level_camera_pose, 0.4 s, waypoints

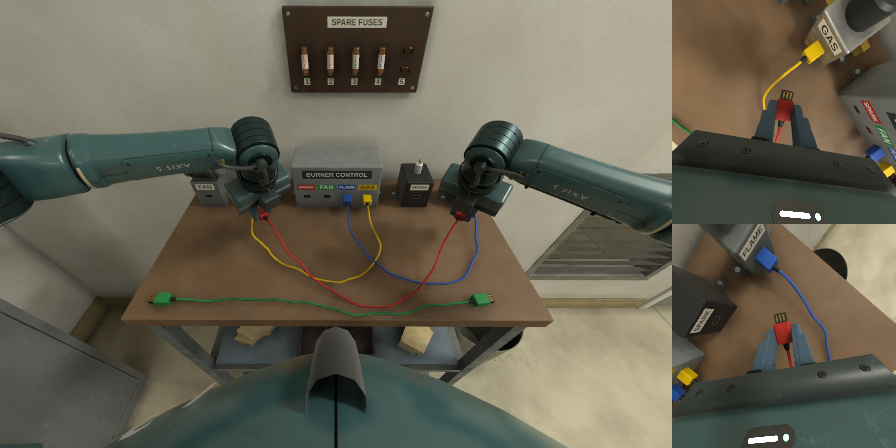R 277 389 414, 21 92 32, 79 3 -62, 21. L -164 387 416, -21 93 30, 76 -4 65, 21. Base. Head 0 46. Camera 474, 0 72 70, 100 0 0
R569597354521592532579503438021 L459597354479593530576496565021 B500500500 E500500

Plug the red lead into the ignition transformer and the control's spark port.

R555598363508593536597501476000 L477597363493593536597498525000
